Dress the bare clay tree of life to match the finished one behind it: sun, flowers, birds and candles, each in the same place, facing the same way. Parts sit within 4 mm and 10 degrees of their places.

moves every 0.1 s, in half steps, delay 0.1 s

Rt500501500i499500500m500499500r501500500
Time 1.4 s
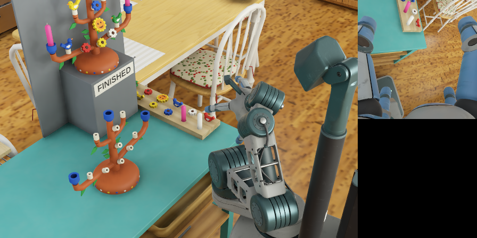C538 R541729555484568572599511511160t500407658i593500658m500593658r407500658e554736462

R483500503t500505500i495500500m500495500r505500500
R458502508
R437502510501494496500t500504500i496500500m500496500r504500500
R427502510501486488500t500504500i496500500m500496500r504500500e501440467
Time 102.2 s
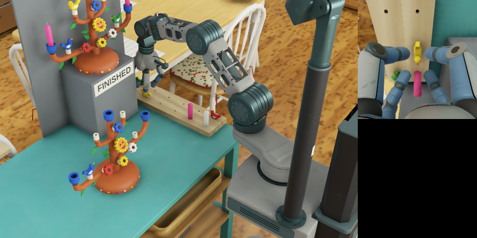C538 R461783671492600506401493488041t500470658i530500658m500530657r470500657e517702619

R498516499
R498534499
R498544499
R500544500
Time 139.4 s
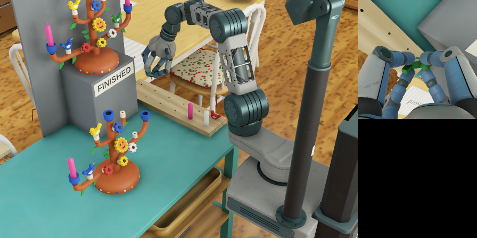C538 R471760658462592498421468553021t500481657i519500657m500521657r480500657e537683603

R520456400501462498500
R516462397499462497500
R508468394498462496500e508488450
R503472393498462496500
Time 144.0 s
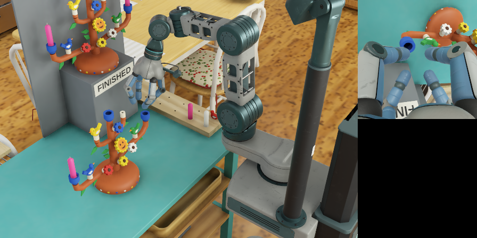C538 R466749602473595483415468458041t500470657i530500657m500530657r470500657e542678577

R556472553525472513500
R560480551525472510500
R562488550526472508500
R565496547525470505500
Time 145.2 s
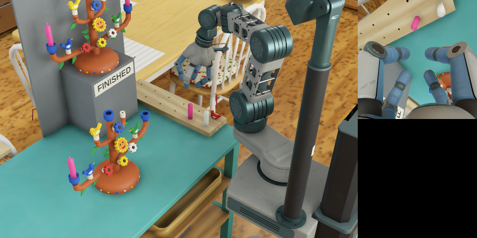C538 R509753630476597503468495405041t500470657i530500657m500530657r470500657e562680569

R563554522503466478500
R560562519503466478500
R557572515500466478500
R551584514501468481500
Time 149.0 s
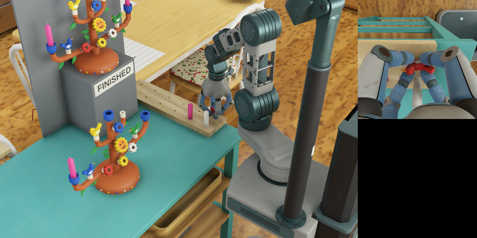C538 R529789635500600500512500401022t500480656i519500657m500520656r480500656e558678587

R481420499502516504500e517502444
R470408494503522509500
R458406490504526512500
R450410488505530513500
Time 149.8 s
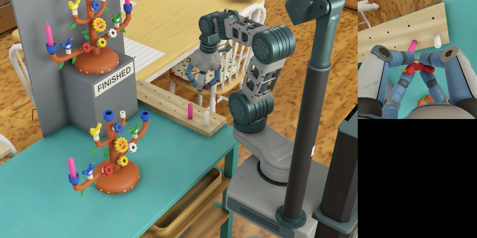C538 R512754631484598511475506403022t500480656i519500657m500520656r481500656e564681565

R435436467501532520500
R434440462497534518500
R432442458495534514500
R427446454493534510500
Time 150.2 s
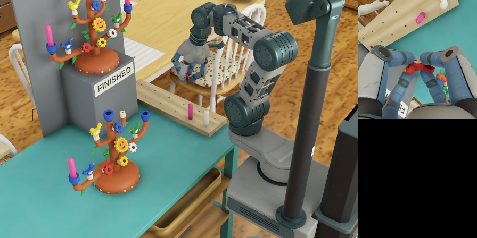C538 R498741623475596516451502413022t500480656i519500657m500520656r481500656e563682561

R428448450488534506500
R430452447487536501500
R431458445487536498500
R429462441485534494500
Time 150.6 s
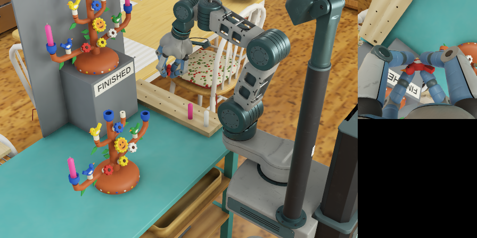C538 R483730613477596515430494429022t500480656i519500657m500520656r481500656e554679562

R432466441484532491500
R436474441485528490500
R443480441488524489500e398498444
R451484447491522489500e407504448
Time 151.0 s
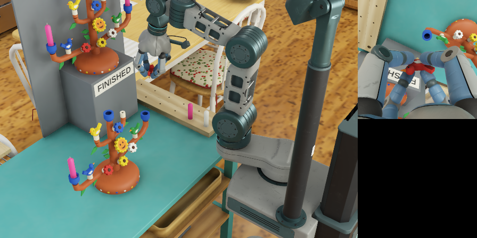C538 R469723600485599508415492447022t500480656i519500657m500520656r481500656e535678557

R450492441491524489500e424508472
R443498434491528489500
R439510424491528489500
R441528420492526490500
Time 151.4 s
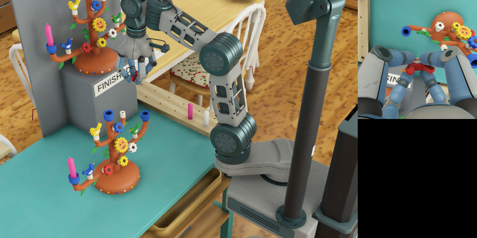C538 R458721586495600503406497465022t500480656i519500657m500520656r481500656e520680553

R459540440495520494500
R478542468497514498500
R494532488m501487494
hold
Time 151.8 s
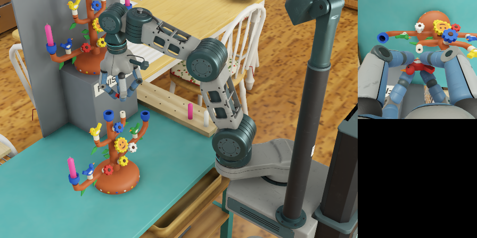C538 R450729575500600500403500477022t500480656i519500657m500520656r481500656e516682550

R500502500
Rm501487494
Rm501487494
R500510500m501487494
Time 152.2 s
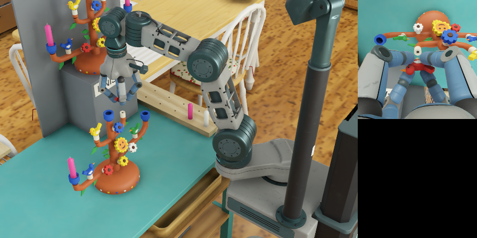C538 R450730575500600500403500477022t500480656i519500657m500520656r481500656e516682550

R500524500501500503500m501487494
R501532498m501487494
R501528498502498501500m501487494
R500522500m501487494
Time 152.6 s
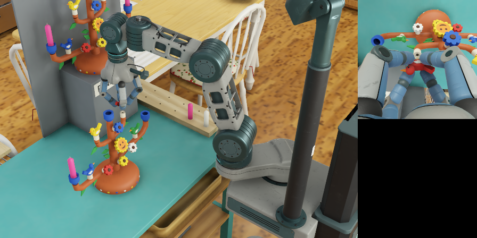C538 R450736575498600501403499477022t500480656i519500657m500520656r481500656e518681548

R499518502m502487494
R500518500m502487494
R500520500m502487494
R500516500m502487494
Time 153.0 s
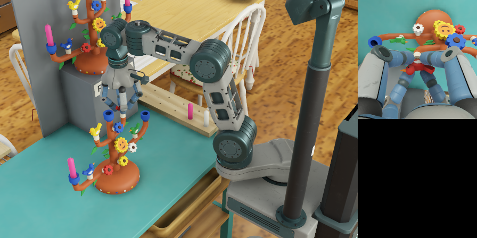C538 R450740575499600501403499477022t500480656i519500657m500520656r480500656e518681548

Rm502487494
Rm502487494
Rm502487494
Rt500507497m502487494
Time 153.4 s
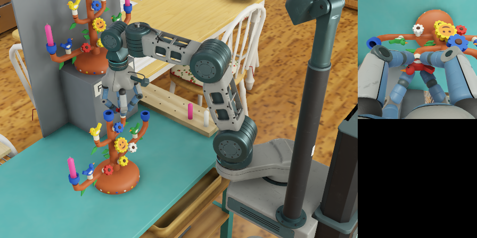C538 R450741575498600501403499477021t500480656i519500657m500520656r480500656e518681548

Rt500503499i493500498m501494498r506500498
Rt500499500i501500500m500501500r499500500
Rt500498500i502500500m500502500r498500500
R500502500t500496500i504500500m500504500r496500500
Rt500493500i509500500m500507500r492500500
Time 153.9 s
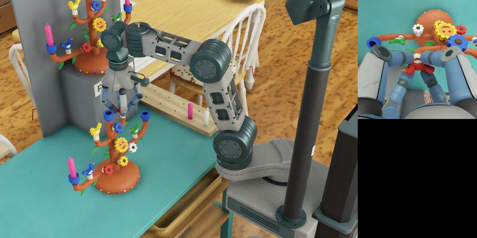C538 R450741575498600501403499477025t500478656i521500657m500522657r479500657e518681548

Rt500491501i510500500m500508500r491500500
Rt500495501i507500500
Ri503500500m500503500r497500500
R500490500
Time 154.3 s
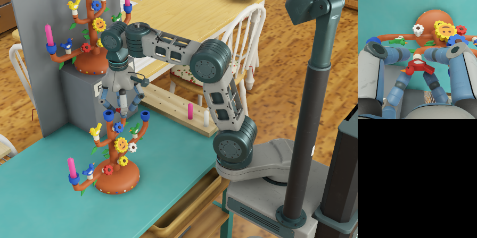C538 R450741575498600501403499477041t500470657i530500657m500530657r470500657e518681548

R500474500
R501456503500498500500
R503442507502494501500e505498525
R513436526503486502500e513494534
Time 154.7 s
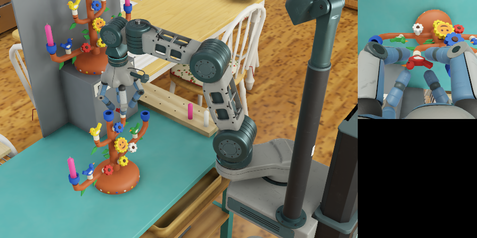C538 R450734575498600501403498475041t500470657i530500657m500530657r470500657e518681550

R532436556503476502500
R545452572504468505500
R554474584505464506500
R560494585508464506500
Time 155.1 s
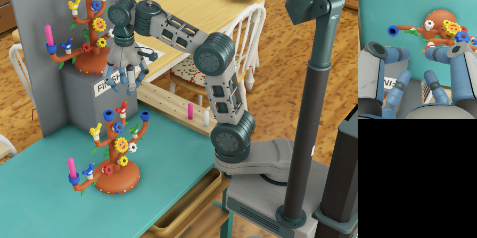C538 R457723587494600504409496458041t500470657i530500657m500530657r470500657e525679557

R560508583510464507500
R560518575510462507500m500500501r500500501
R559524570511462505500
R559528565512464504500
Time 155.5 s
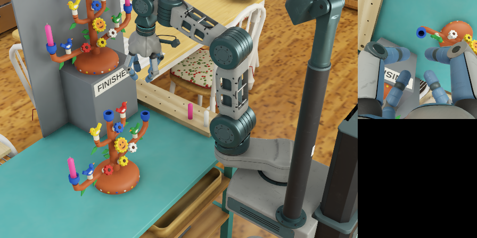C538 R470725604488599508425496434041t500470657i530500657m500530657r470500657e536678560

R557532559514464505500
R558536557515464503500
R560542558513464502500e515502479
R557548551514464500500
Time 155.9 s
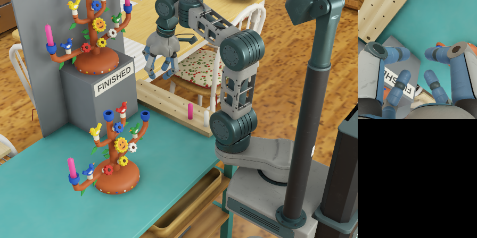C538 R482733617482597513445501416041t500470657i530500657m500530658r470500658e541678555

R556552549514464500500
R557558547516464501500
R557564544517464500500
R554574537517466500500
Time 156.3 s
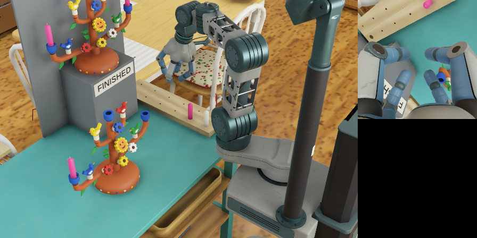C538 R493745627477596517470510405041t500470657i530500657m500530658r470500658e544678554

R552584534517466500500
R547592527517468500500
R537598521517470500500
R524588511516476499500e493496524
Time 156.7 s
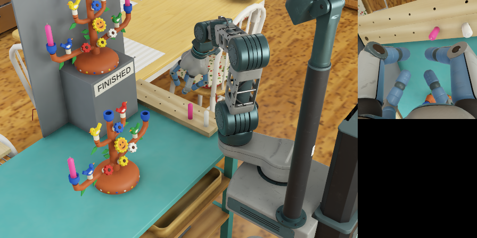C538 R504763634471593523494522403041t500470657i530500657m500530658r470500658e544679557

R512568504511484498500e490496522
R504540498506492499500e493498514
R501516498
hold
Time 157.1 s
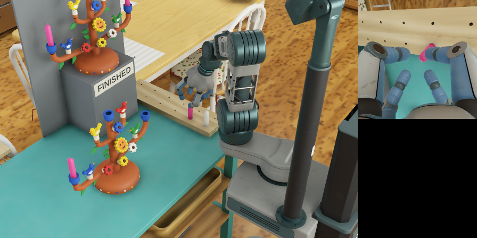C538 R506776635469592525504528404041t500470657i530500657m500530658r470500658e543678561

hold
R500502500
R500520500
R500538500
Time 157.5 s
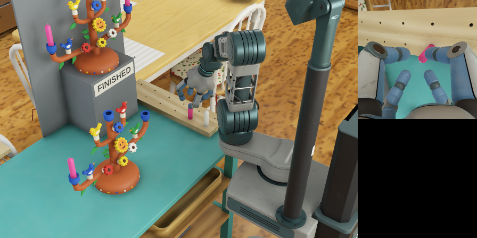C538 R506776635469592526504528404041t500470657i530500657m500530658r470500658e543678562

R500550500e486498534
R502550501e479498537
R501540498e484500530
R501524498e492500519
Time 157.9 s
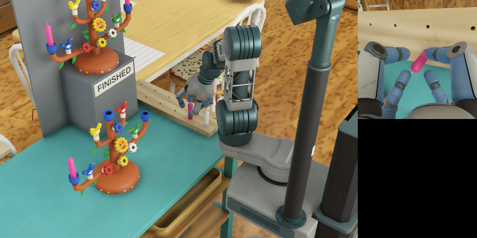C538 R506786635469592525504528404041t500470657i530500657m500530658r470500658e540678569

R500510500
hold
R500500500
hold
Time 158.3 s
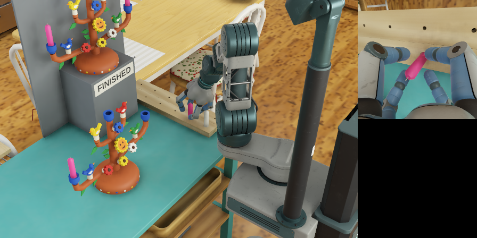C538 R506789635469592525504528404041t500470657i530500657m500530658r470500658e539678570

Rt500504501i496500501m500494500r506500500
hold
Rt500505500i495500500m500494500r506500500
Rt500506500i494500500m500494500r506500500
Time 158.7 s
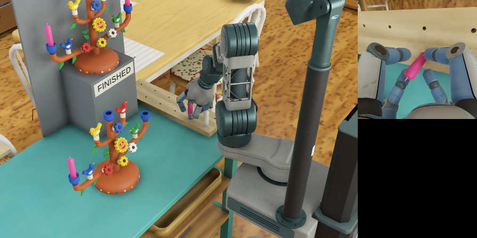C538 R506789635469592525504528404033t500473658i527500658m500526658r474500658e539678570

Rt500506500i494500500m500494500r506500500
Rt500506500i494500500m500494500r506500500
Rt500506500i494500500m500494500r506500500
Rt500506500i494500500m500494500r506500500
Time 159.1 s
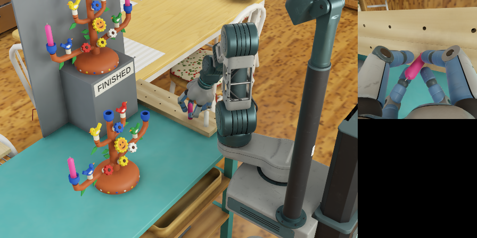C538 R506789635469592525504528404020t500480658i521500658m500519658r481500658e539678570

Rt500506500i494500500m500494500r506500500
Rt500503499i498500499m500497499r503500499
Rt500506496i492500496m500491495r509500495
Rt500509494i487500492m500485491r514500491
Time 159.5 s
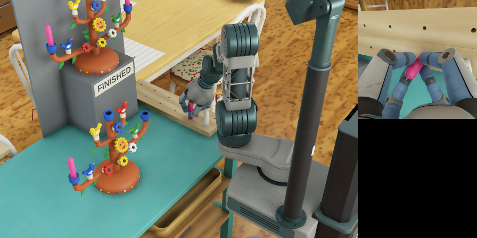C538 R506788635469592525504528404016t500483659i518500659m500518659r483500659e539678570

R500498500t500511494i484500491m500482490r517500491
R499486502m500483491
R499472502r515500492e495500472
R500462500e493500464
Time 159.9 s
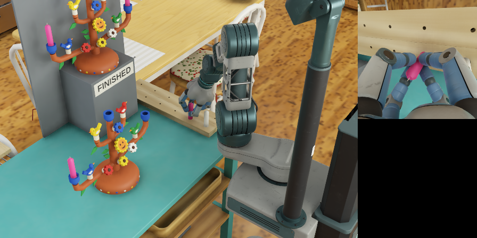C538 R506787635470592525504528404014t500484657i517500657m500517658r484500658e539678568

R498454499e496500461
R495438497e500500451
R490420493e503500443
R481408485
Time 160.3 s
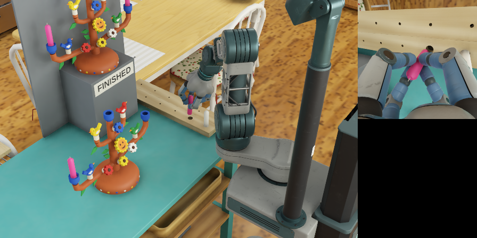C538 R505775635469592526504528404013t500484657i517500657m500516658r484500657e539678557

R473406476
R463408469
R454414461500498500500
R446424455496492499500
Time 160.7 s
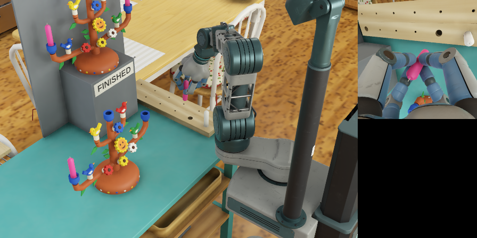C538 R499755629470592526504528404013t500484657i517500657m500516658r484500657e541679545

R439432448491486499500
R434442445488482499500
R429452441490478500500
R425468436494478498500
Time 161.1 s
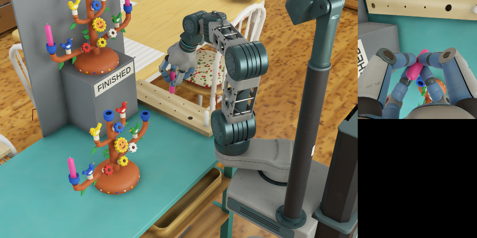C538 R486741618468593518514523404013t500484657i517500657m500516658r484500657e542679545

R423482432497480493500
R426504432500482493500
R434522437502484494500
R456534455502488497500
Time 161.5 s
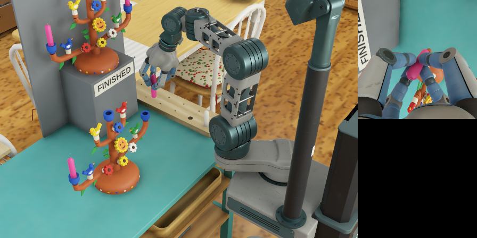C538 R471740604470595513528521406013t500484657i517500657m500516658r484500657e540678545

R478536475
R492522490503498499500
R498506499
R500500500500498500500
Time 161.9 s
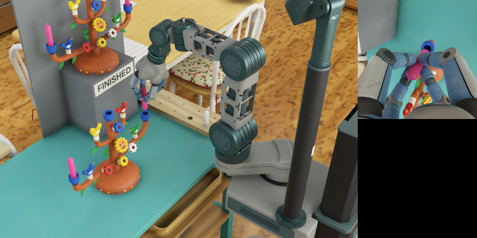C538 R466745599471595513532522408013t500484657i517500657m500516658r484500657e539678544

hold
hold
R500514500499502502500
R499526502
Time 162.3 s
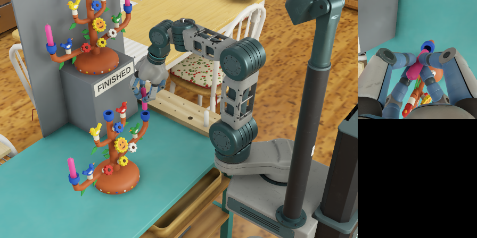C538 R466746599471595512533522408013t500484657i517500657m500516658r484500657e539678545

R501526503499500502500
R502520501
R503518499
R500518500
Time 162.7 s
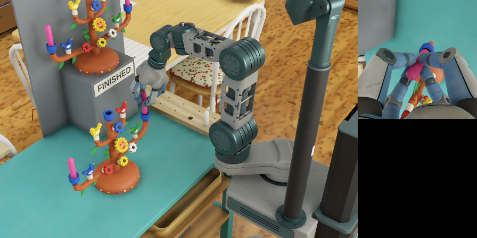C538 R466751599470595512532521408013t500484657i517500657m500516658r484500657e539678545

R500520500
R500520500
R500514500
hold
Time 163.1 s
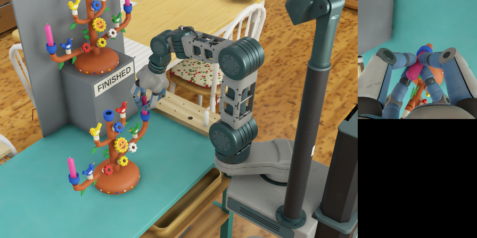C538 R466755599470595512532522408013t500484657i517500657m500516658r484500657e538678546

hold
Rt500507497i489501494m500487493r511501494
Rt500502499i496500498m500495498r504500498
Rt500499500i501500500m500501500r499500500
Rt500497500i503500500m500503500r497500500
Rt500495500i505500500m500505500r495500500
Rt500487500i514500500m500514500r487500500
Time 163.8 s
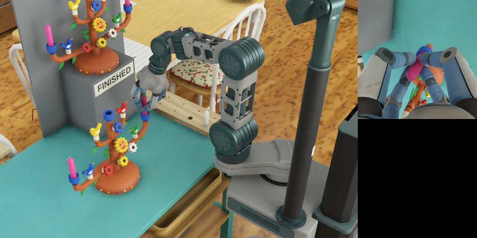C538 R466755599470595512532522408018t500482657i519500657m500519658r482500658e538678546

Rt500489500i511500500m500512499
Rt500493500i507500500m500508499r492500500
Rm500502500
hold
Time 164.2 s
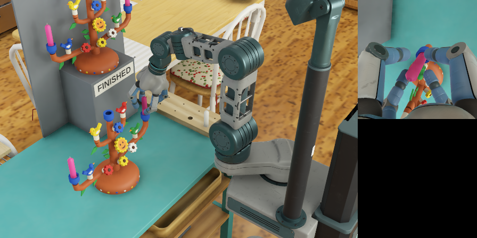C538 R466755599470595512532521408040t500470657i530500657m500530658r470500658e538678546

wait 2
Re513500516
Re522502528
R501500503e524502529
Re523502530
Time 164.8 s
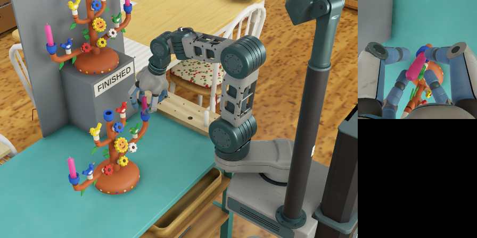C538 R466755599470595512532522408040t500470657i530500657m500530658r470500658e542678550

Re523502533
Re524502536
Re523502538
Re522502539
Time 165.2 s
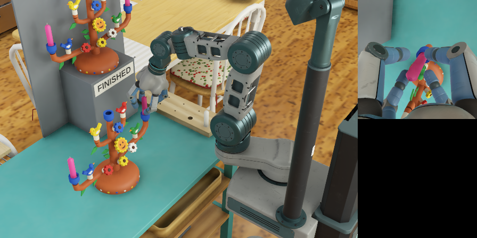C538 R466755599470595512532522408040t500470657i530500657m500530658r470500658e547678557

Re520500541
Re520500541
Re518500541
Re515500542
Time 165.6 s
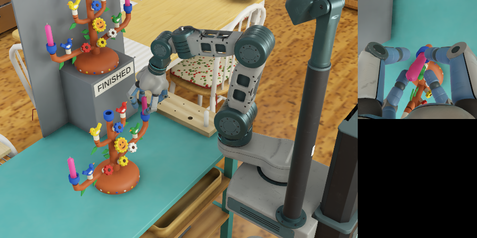C538 R466755599470595512532522408040t500470657i530500657m500530658r470500658e551678566

Re515498542
Re513498541
Re510498541
Re509498540
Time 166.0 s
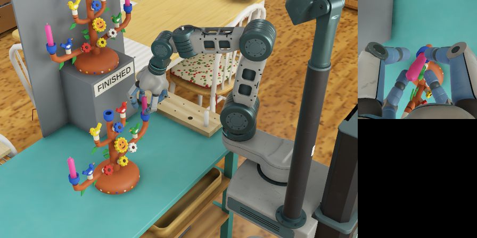C538 R466755599470595512532522408040t500470657i530500657m500530658r470500658e553678574

Re508498537
Re507498536
Re504498532
Re504498529
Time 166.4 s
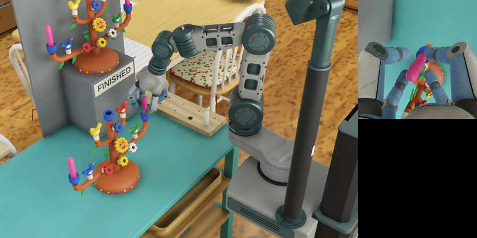C538 R466755599470595512532522408040t500470657i530500657m500530658r470500658e555678582

Re503500527
Re503502524
Re504502522
hold
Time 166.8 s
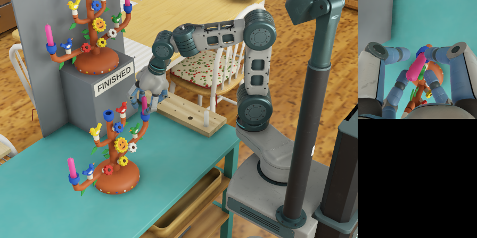C538 R466755599471595512532522408040t500470657i530500657m500530658r470500658e555678587

Re503504517
hold
R502494501
R498478499e507504505
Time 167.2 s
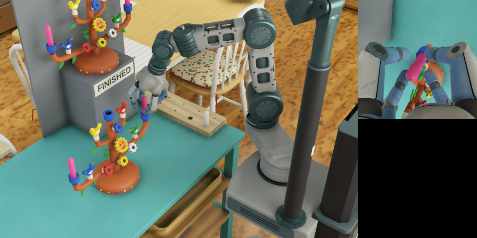C538 R466755599471595512532522408040t500470657i530500657m500530658r470500658e555678589

R498464499
R503456502
R505450503
R518444512
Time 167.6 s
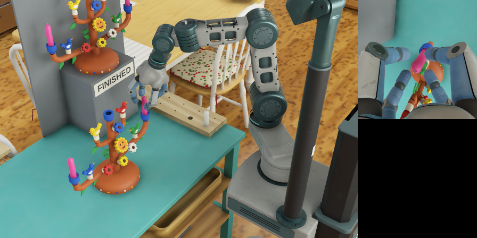C538 R466747599470595512532521408040t500470657i530500657m500530658r470500658e557679589

R541442528
R565456543
R582478550
R594502550
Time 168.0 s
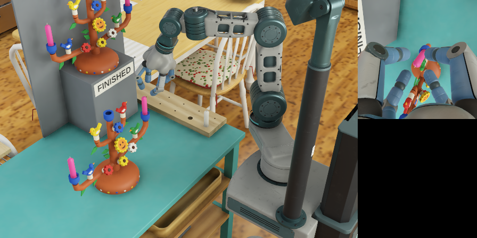C538 R476737606470595512532522408040t500470657i530500657m500530658r470500658e569678591

R597522545499502497500
R592538539498504492500
R585552535500506486500
R579562533503510478500
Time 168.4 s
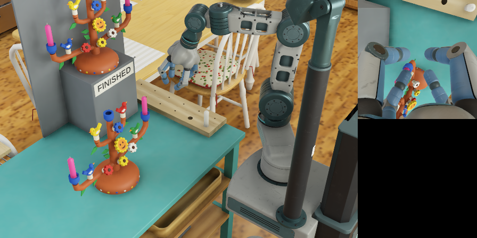C538 R496743615473596512531520407040t500470657i530500657m500530658r470500658e584678590

R577570529502512480500
R572578526503512492500
R569582523504510508500
R561586518504508519500e561498486
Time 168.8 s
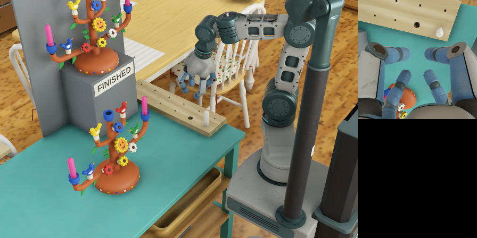C538 R513758622483597516525520405040t500470657i530500657m500530658r470500658e592679588

R546582510502506521500e547496489
R529566503501504516500e521496495
R512544501500502510500
R502522501
